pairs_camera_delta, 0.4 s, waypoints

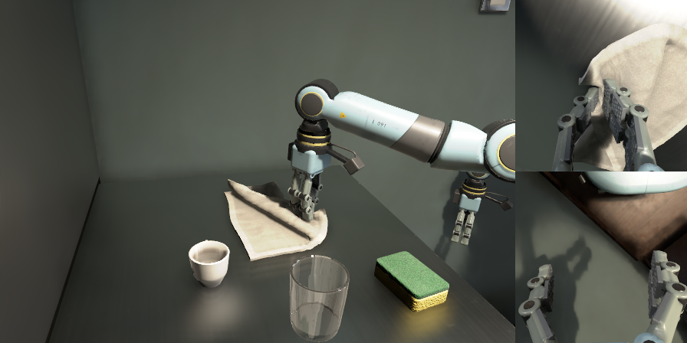R 637 194 1227, -2 91 40, -53 34 -78, 104. L 98 82 796, -4 92 40, -71 25 -66, 5. Camera 1322, 2 -91 -40

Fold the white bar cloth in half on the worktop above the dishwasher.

R: position x=+0 y=+0 z=+0 | L: position x=-38 y=-20 z=-40 rotation rx=+0.6 ry=+1.3 rz=+6.5 grip=-5
